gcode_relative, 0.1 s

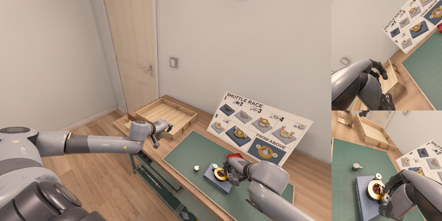R 525 -58 875, -1 1 -100, 87 49 -1, 30, tips 17 23 123, 26 70 124, 6 70 124, -13 41 66. L 558 304 926, 34 6 -94, -92 21 -32, 20, tips 17 -21 108, 26 -72 109, 6 -44 75, -13 -40 66. Camera 126 44 1441, 71 41 -57, 50 -87 0

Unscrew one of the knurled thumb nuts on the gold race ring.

T1 G91 G1 X0.8 Y0.7 Z0.4 A-0.1 B0.0 C-7.2 S30.3
T2 G91 G1 X0.0 Y0.0 Z0.0 A0.0 B0.0 C0.0 S20.6
